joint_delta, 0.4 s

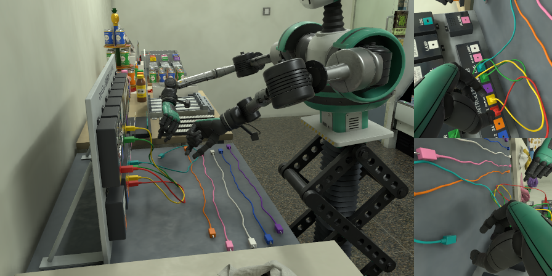R joints 63 59 -68 70 -54 66 45, 560 -302 844, 53 23 -82, -42 91 -2, 19, tips 15 24 124, 15 71 126, 6 44 75, -10 40 66, -21 39 60. L joints 97 30 -117 122 12 -70 37, 488 25 894, 70 39 -60, -45 89 6, 14, tips 15 -26 124, 15 -67 125, 6 -44 74, -10 -40 66, -22 -39 59. Torso joints 257. Base. Camera 626 1168 1336, -15 -93 -32, -99 16 -1

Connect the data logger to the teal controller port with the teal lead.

R545405479345475625431500t500500500i501500500m500500500r500500500l501500500 L518516504517586345519501t500500500i499500500m500500500r500500500l501500500 B500500500
